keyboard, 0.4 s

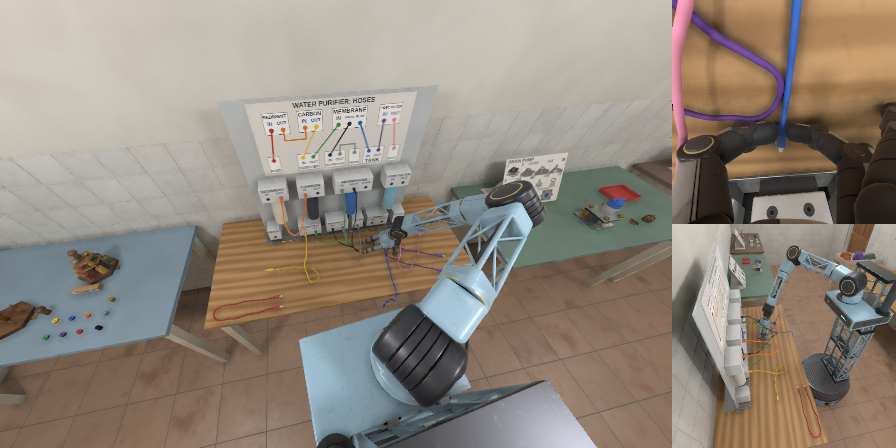R 275 1079 737, -10 96 27, -99 -8 -10, 6, tips 0 -18 156, 30 117 163, 0 12 160, -30 110 169. Base. Head -16 50. Camera 1884, 0 77 64, 100 0 0

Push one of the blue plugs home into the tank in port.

> d3 r27 s5 k1 j2 x6 thumb 0 -1 1 index 0 -4 2 middle 0 2 2 ring 0 2 0
